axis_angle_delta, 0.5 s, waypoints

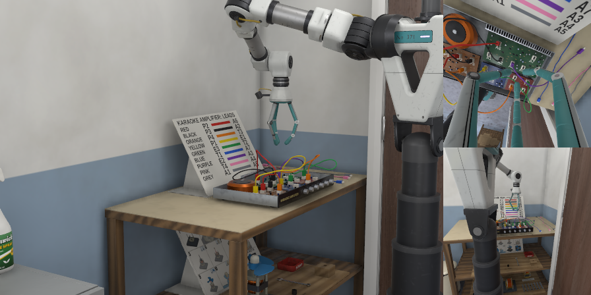R -76 -638 1013, 0 -1 -100, -99 -13 0, 30, tips 0 -22 200, 18 10 200, -19 10 200. Base. Camera 1645 1029 1345, -65 -75 -15, -76 65 0

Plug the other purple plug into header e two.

position: -7.5 -6.9 0.6; rotation: -0.06 -0.03 -1.00 40.2; gripper: 1.5; thumb: 0.0 0.4 -0.1; index: -0.6 -0.3 -0.2; middle: 0.5 -0.3 -0.1
base: 0.0 0.0 0.0
